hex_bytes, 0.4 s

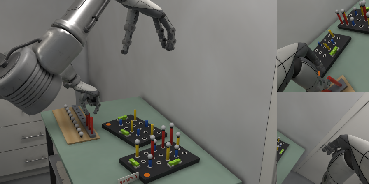R 18 229 940, 0 100 0, 92 0 40, 104, tips 9 -10 133, 25 112 135, 7 113 135, -11 113 131. L -212 662 1496, 1 100 0, -96 1 -28, 9, tips 16 -33 134, 16 -69 135, 7 -47 80, -11 -44 71. Base. Camera 792, 0 36 93, 100 0 0

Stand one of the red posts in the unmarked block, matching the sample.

8027FC7FE8008008000008008008008008008008008008008008008007FD7EF921800800800EA0800800800800800800800800800800800800800800800
